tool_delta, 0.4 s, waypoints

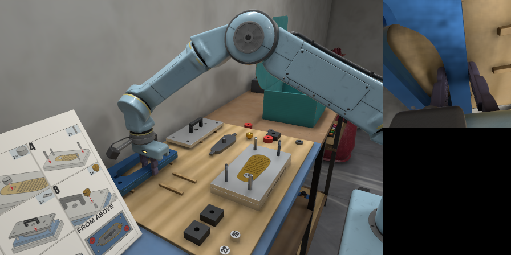R -150 399 639, 0 100 -1, 82 -1 -58, 27. Camera 432, -2 40 92, 100 5 0

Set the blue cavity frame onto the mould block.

R502503489500500500492
